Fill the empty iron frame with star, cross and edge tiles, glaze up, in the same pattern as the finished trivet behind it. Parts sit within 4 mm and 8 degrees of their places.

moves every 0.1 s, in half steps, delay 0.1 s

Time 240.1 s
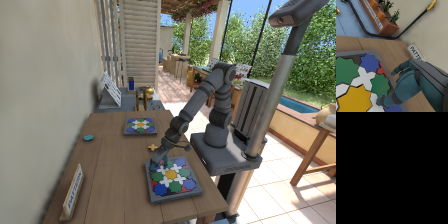C525 R497626372500600500420500441039t512504605i513575606m506536562e564529427

R520436567
R522428571
R522426569
R520430567e566500572
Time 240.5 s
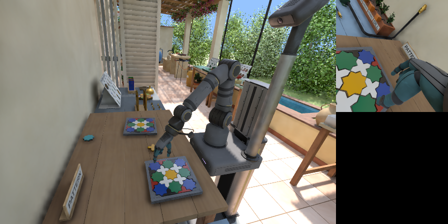C525 R500615383500600500420499441039t512504605i513575606m506536562e572526437

R516440557
R513454544
R507472526
hold
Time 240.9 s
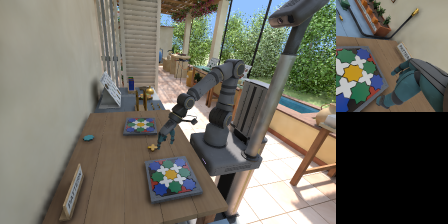C525 R503606392500600500420499441039t512504605i513575606m506536562e582527448

hold
R498498502
hold
hold
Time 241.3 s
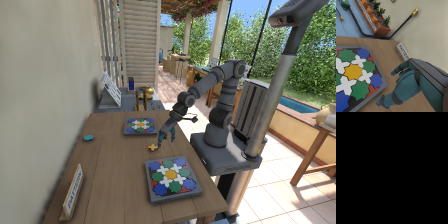C525 R504605393500600500420500441039t512504605i513575606m506536562e584527449

hold
hold
hold
hold
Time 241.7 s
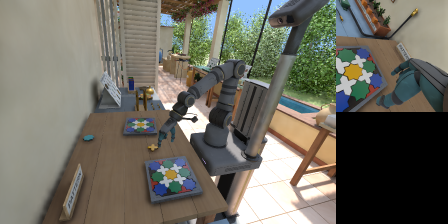C525 R504605393500600500420500441039t512504605i513575606m506536562e584527449

hold
hold
hold
hold
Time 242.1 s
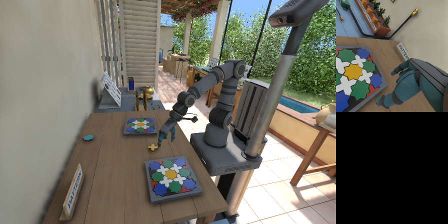C525 R504605393500600500420500441039t512504605i513575606m506536562e584527449

done
